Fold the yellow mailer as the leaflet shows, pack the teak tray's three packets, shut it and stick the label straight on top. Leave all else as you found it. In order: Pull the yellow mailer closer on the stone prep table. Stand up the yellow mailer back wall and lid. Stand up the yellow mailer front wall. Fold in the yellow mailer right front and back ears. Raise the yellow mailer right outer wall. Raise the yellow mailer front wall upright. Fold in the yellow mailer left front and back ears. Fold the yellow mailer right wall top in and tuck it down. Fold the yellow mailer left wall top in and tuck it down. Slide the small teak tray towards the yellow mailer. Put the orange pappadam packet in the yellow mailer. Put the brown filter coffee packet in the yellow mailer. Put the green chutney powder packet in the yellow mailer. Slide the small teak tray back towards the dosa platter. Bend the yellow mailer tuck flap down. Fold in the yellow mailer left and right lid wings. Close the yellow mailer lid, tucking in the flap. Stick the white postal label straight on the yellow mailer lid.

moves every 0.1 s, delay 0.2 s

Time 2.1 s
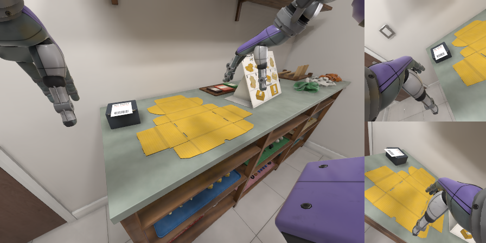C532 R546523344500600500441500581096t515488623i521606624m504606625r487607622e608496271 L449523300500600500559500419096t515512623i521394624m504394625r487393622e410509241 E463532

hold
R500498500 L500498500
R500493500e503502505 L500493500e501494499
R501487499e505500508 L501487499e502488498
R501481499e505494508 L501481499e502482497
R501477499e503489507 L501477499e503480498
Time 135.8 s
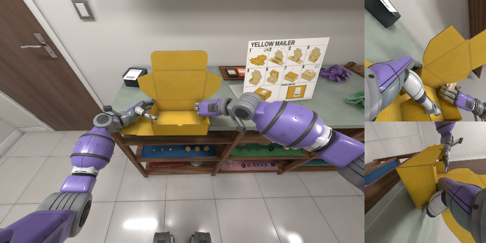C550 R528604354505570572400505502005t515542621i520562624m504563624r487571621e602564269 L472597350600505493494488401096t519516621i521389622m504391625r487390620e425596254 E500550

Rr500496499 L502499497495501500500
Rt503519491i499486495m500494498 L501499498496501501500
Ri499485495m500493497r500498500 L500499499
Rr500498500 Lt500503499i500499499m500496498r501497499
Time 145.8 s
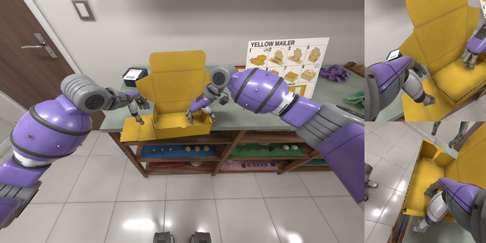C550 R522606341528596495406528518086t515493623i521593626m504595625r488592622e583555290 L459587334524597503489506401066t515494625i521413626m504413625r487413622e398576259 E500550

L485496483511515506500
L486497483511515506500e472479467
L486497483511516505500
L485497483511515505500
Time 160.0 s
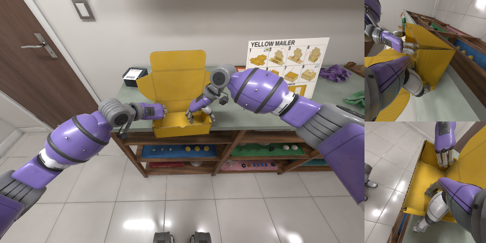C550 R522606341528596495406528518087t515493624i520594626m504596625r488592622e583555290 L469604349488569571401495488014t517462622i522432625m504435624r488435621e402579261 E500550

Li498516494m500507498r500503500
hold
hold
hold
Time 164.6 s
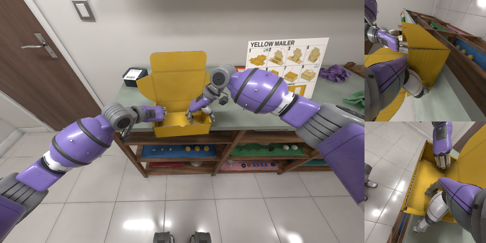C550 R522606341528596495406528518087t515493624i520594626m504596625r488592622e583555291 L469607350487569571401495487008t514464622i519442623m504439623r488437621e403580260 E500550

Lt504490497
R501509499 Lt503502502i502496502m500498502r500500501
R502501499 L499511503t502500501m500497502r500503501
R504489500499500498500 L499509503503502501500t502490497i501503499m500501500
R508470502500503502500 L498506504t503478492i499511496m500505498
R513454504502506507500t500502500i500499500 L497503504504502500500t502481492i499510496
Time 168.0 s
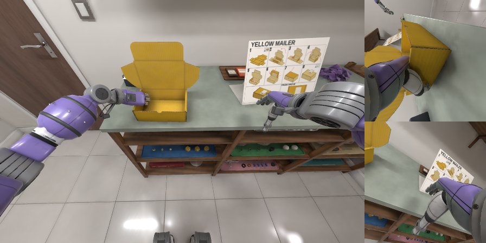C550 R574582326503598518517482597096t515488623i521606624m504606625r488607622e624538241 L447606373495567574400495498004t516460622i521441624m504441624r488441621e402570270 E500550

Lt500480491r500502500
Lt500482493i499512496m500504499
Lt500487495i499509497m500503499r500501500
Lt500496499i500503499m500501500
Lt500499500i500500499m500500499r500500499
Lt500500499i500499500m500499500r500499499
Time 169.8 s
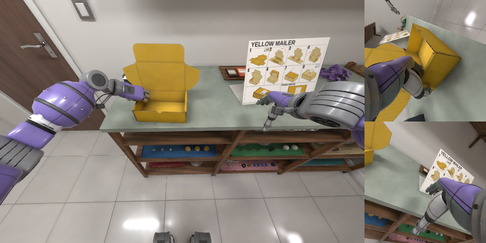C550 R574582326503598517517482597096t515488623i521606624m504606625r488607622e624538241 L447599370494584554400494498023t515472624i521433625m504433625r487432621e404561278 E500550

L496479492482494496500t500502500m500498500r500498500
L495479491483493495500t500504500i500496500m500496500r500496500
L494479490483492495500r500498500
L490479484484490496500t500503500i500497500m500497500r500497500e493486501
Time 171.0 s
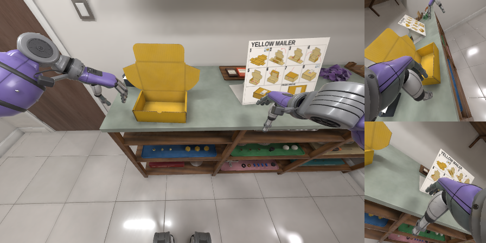C550 R574582326503598517517482597096t515488623i521606624m504606625r488607622e624538241 L431578338499600504411501455039t515480624i521426625m504426625r487425622e383548258 E500550

L475489455497485498500
L484492471498490499500
L494497489
hold
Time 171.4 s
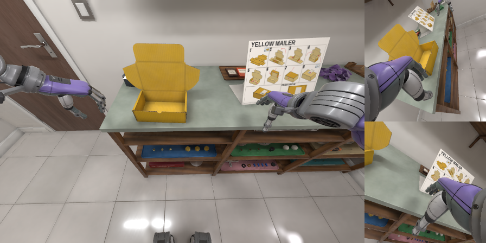C550 R574582326503598518517482597096t515488623i521606624m504606625r488607622e624537241 L420573319500600501423500436039t515480624i521426625m504426625r487425622e374532237 E500550

hold
hold
Rt517509502i501507497m500503500
Rt548539497i502520490m500516497r499508497
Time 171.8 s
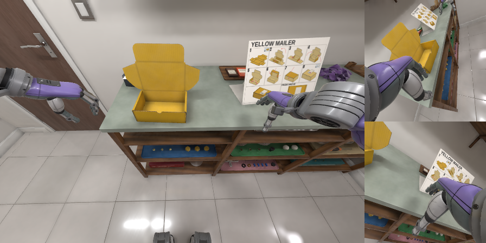C550 R574582326503598517517482597096t515488623i521606624m504606625r488607622e624538241 L420573318500600500424500436039t515480624i521426625m504426625r487425622e374532236 E500550

Rt559569480i504529482m500532489r498516494
Rt537588460i505531476m501533485r496529483 L500500500
Rt495581455m501529481r496526482
Rt478551470i502509490m500515488r497519484
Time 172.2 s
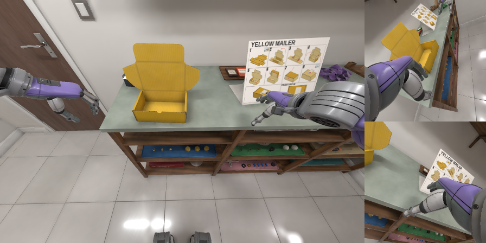C550 R574582326503598517517482597078t573537613i524629611m504631619r486619618e624538241 L420573318500600500423500436039t515480624i521426625m504426625r487425622e374532236 E500550

Rt485518490i500501499m500506494r499506495
Rt493502501i500496504m500491507r500499502
Rt495493510i501487512m500446522r501473518
Rt487487515i502476517m501401498r505420512
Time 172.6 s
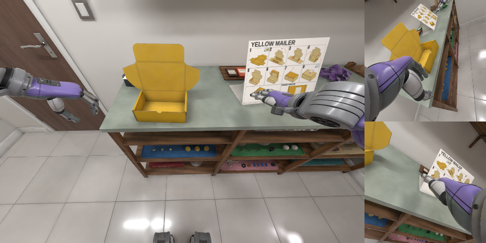C550 R574582326503598517517482597030t561600576i526641600m504650605r483642601e624538241 L420573318500600500423500436039t515480624i521426625m504426625r487425622e374532236 E500550

Rt478483515i503480514m501405456r507401470
Rt475486509i502486507m500447440r505429443
Rt485491500i500490505r502476450
Rt496493498
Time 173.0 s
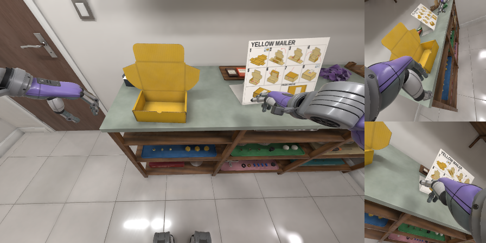C550 R574582326503598517517482597000t542588598i529618618m505543589r489545597e624538241 L420573318500600500423500436039t515480624i521426625m504426625r487425622e374532236 E500550

Rt500498499m500501496r500500493
Rt499498500r500501495 B501500500
Rt500498500 B507500503
Rt499498500 B518500508
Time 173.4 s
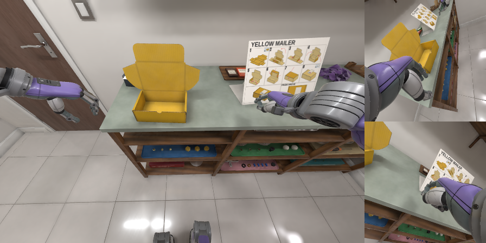C550 R574582326503598517517482597000t534580594i529610622m506540565r490536561e624538241 L420573318500600500423500436039t515480624i521426625m504426625r487425622e374532236 E500550

B532500514
B545500520
B556500524
B562500527
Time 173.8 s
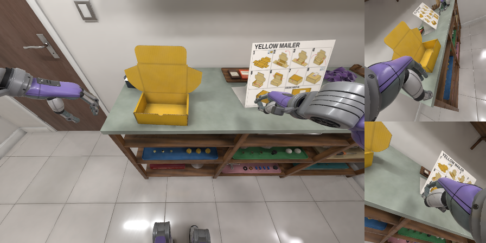C549 R574582327503598518517482597000t533578594i529610622m505541564r490537558e624538246 L420573319500600501423500436039t515480624i521426625m504426625r487425622e374532239 E500550

B566500529
B567500530
B565500529
B559500526
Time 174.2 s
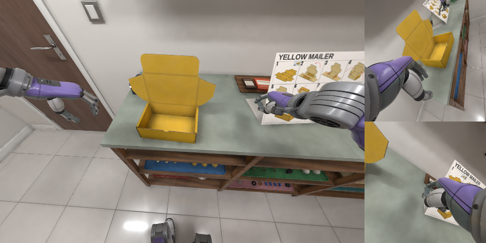C550 R574582326503598518517482597000t532578594i529610622m505541564r490537558e623538246 L420573318500600500423500436039t515480624i521426625m504426625r487425622e374532239 E500550

B549500522
B539500518
B525500512
B512500505
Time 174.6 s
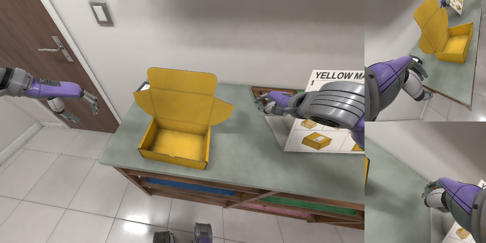C550 R574582326503598517517483597000t532578594i529610622m505541564r490537558e624538243 L420573318500600500423500436039t515480624i521426625m504426625r487425622e374532237 E500550

hold
hold
hold
hold
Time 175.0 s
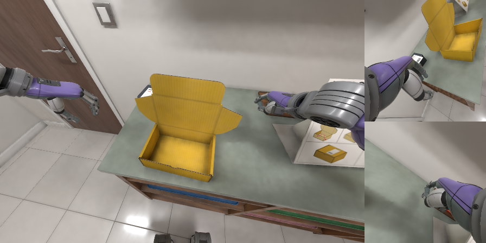C550 R574582326503598517517482597000t532578594i529610622m505541564r490537558e624538241 L420573318500600500423500436039t515480624i521426625m504426625r487425622e374532236 E500550

hold
hold
hold
R509507511500507500500
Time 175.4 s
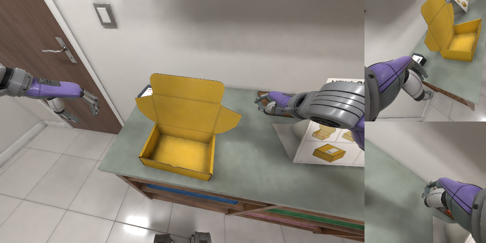C550 R574582326503598517517482597000t532578594i529610622m505541564r490537558e624538241 L420573318500600500423500436039t515480624i521426625m504426625r487425622e374532236 E500550

R518514522501515500500
R522518529501519499500
R523517530501519499500
R522516530501519499500
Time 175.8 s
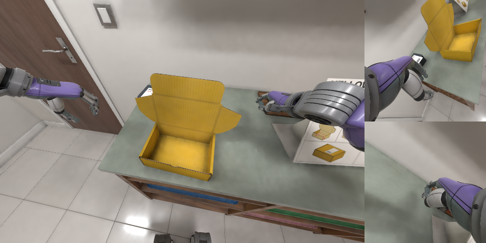C550 R579586332505598517529482594000t532578594i529610622m505541564r490537558e622543247 L420573318500600500423500436039t515480624i521426625m504426625r487425622e374532236 E500550

R523517531502520499500
R523517532502520498500
R523517532501519498500
R523517532501519499500
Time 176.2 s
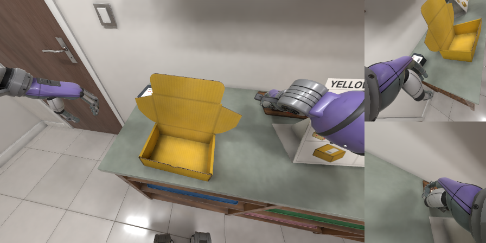C550 R588593344511598516553480582000t532578594i529610622m505541564r490537558e616551257 L420573318500600500423500436039t515480624i521426625m504426625r487425622e374532236 E500550

R524517533502519499500e478512528
R525517535502519499500
R523515533502517498500
R514510521501511499500
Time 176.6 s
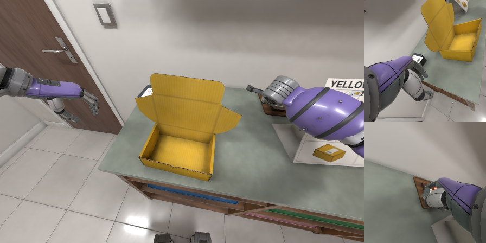C550 R598600357516598514573479565000t532578594i529610622m505541564r490537558e606557269 L420573318500600500423500436039t515480624i521426625m504426625r487425622e374532236 E500550

hold
R501499500501501499500
hold
hold
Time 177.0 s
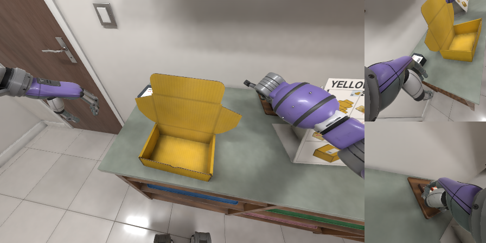C550 R603603364518598512581478555000t532578594i529610622m505541564r490537558e601559273 L420573318500600500423500436039t515480624i521426625m504426625r487425622e374532236 E500550

R504510503
R508520506
R507524505
R503518503
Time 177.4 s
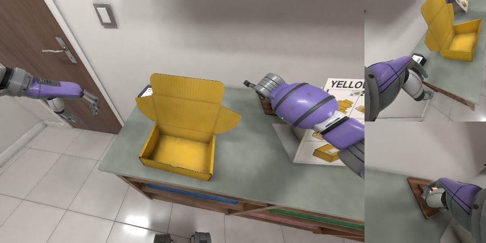C550 R604605365519597512581477554000t532578594i529610622m505541564r490537558e600560274 L420573318500600500423500436039t515480624i521426625m504426625r487425622e374532236 E500550

R500515501
R500513500
R499509500
R500503500
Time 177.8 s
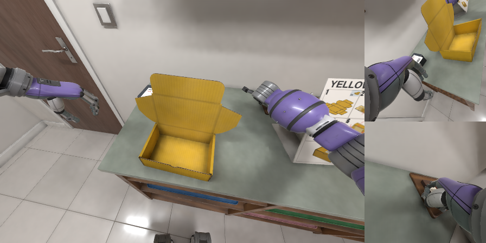C550 R606613366519597512581477555000t532578594i529610622m505541564r490537558e598563274 L420573318500600500423500436039t515480624i521426625m504426625r487425622e374532236 E500550

hold
hold
R497501500500499500500
R494501501500497500500
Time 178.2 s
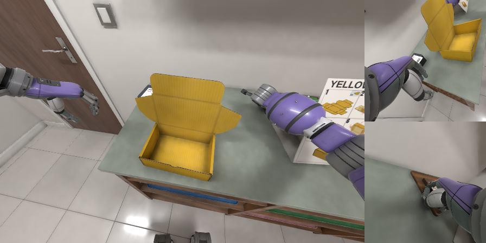C550 R606614366519597513581477554000t532578594i528611621m505541564r490537558e598563274 L420573318500600500423500436039t515480624i521426625m504426625r487425622e374532236 E500550

R491500501499496501500i501499500
R491500501499496501500
R492500500500497500500
R492501500500497500500i500498500
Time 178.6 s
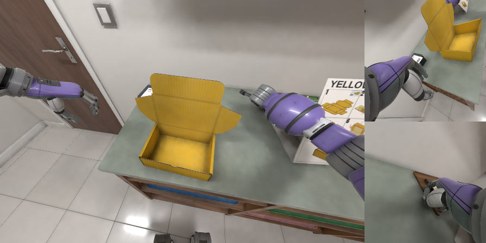C550 R603614366518597513578478558000t532578594i529611621m505541564r490537558e598563274 L420573318500600500423500436039t515480624i521426625m504426625r487425622e374532236 E500550

hold
Ri501497501
Ri501497501
hold
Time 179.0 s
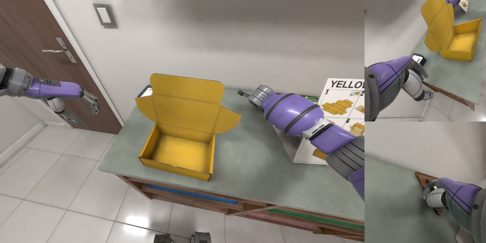C550 R601614366518597514577477560000t532578594i528611620m505541564r490537558e598563274 L420573318500600500423500436039t515480624i521426625m504426625r487425622e374532236 E500550

R498500500500499500500i501496502
R494500500500496500500
R490501500500492500500e505497497
R486501499500489499500e507497495
R483501499501487499500i501495501e507498494
R482502499501486500500
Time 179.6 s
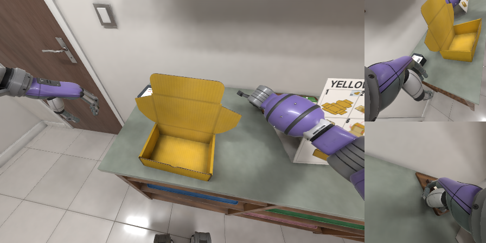C550 R598614367517597515573477565000t532578594i528611621m505541564r490537558e600563272 L420573318500600500423500436039t515480624i521426625m504426625r487425622e374532236 E500550

R481501499500485500500i502496501
R481501499500485499500i502496502
R478501501501483499500
R478502501501482500500i502497501
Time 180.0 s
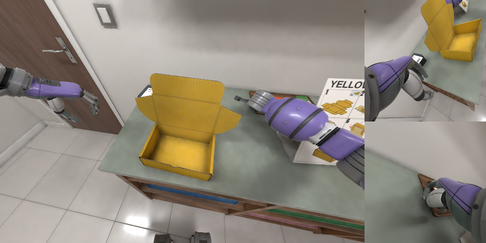C550 R591614366515597520559475577000t532578594i528609621m505541564r490537558e602562270 L420573318500600500423500436039t515480624i521426625m504426625r487425622e374532236 E500550

R478502502501481500500i502497501
R477502502501481500500
R476502503501480500500
R476502504501480500500i502498501
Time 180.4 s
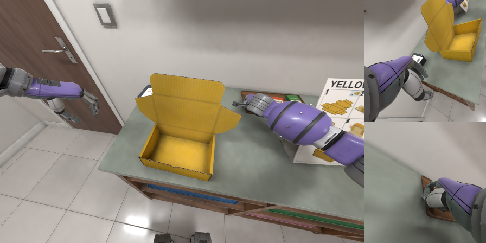C550 R582615367511596525538473589000t532578594i528609622m505541564r490537558e604562267 L420573318500600500423500436039t515480624i521426625m504426625r487425622e374532236 E500550

R476502505501480499500
R476502506501480500500e500494505
R476502507501480500500
R476502507500480500500i503498500
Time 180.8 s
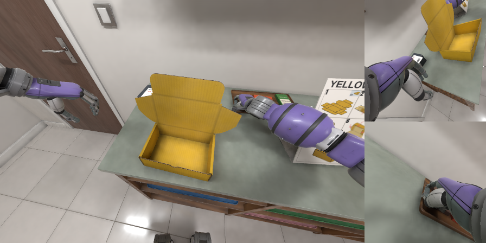C550 R572615369504596529512471595000t532578594i528609622m505541564r490537558e605561268 L420573318500600500423500436039t515480624i521426625m504426625r487425622e374532236 E500550

R475502508500480500500
R476503508501480500500m500499500
R476503509501480501500
R476503509501481501500
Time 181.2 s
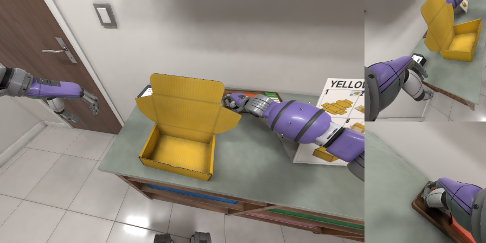C550 R562615372496595530486469594000t532578594i528609622m505541564r490537558e603559271 L420573318500600500423500436039t515480624i521426625m504426625r487425622e374532236 E500550

R477504509500483500500i505500500m500500501
R480504507500485500500
R483504505500487500500i506502499
R486504505500489500500i506503499
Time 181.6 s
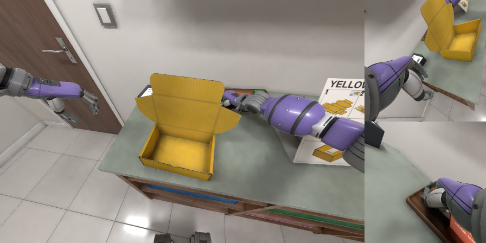C550 R553615376488595530464467588000t532578594i527607622m505540563r490537558e600553279 L420573318500600500423500436039t515480624i521426625m504426625r487425622e374532237 E500550

R488504506500491500500m500500502
R487504507500491500500i507504498
R485504505499490500500i506506498
R483504504499489500500t500500501i506507497
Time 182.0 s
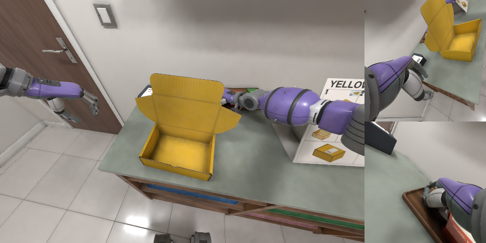C550 R548615379483594530452466581000t533578594i528605623m505540563r490537558e596549284 L420573318500600500423500436039t515480624i521426625m504426625r487425622e374532237 E500550

R485503504500489500500i506507497
R490496501i506507497m500500503
R497488498i506508497
R503481494499502500500i505508497e514475499
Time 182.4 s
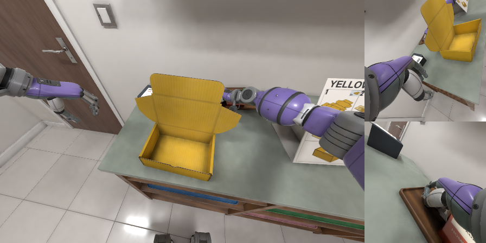C550 R543615381480594528444466575000t533578594i529606622m506540563r490537558e592556284 L420573318500600500423500436039t515480624i521426625m504426625r487425622e374532236 E500550

R506481489498507499500i498500500m500500499e518462499
R508481486497509499500i495497501e517458499
R506484484496509499500i495496502e514468496
R506484485496509499500i497498501m500500499
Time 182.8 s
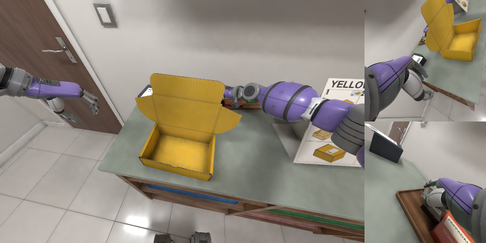C550 R544608377482595527447467578000t533578595i533613620m506540565r490537558e598543284 L420573318500600500423500436039t515480624i521426625m504426625r487425622e374532236 E500550

R506486485497510499500
R507482484497512499500
R508479481496514498500
R507479483497513498500
